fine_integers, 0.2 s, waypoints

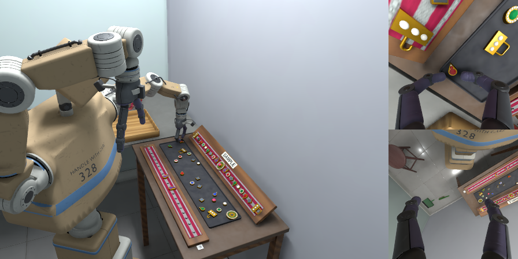R 280 -98 540, 0 0 -100, 0 100 0, 126, tips 0 -74 146, 0 74 147. L 193 727 22, 0 0 -100, -17 -99 0, 26, tips 0 21 130, 0 -21 130. Base. Camera 589 -758 947, -18 85 -49, 98 22 2
28019,-9828,54028,3,-31400,29,12610,0,-7440,14611,0,7365,14673,19251,72703,2222,31258,-2660,-57,2615,0,2150,12964,0,-2126,13035,0,0,0

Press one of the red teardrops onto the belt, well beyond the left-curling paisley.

27941,-9831,54039,6,-31402,39,12610,0,-7436,14613,0,7360,14675,19119,72753,1662,31320,-2606,-16,2634,0,2107,12886,0,-2151,13047,19,-3,-3
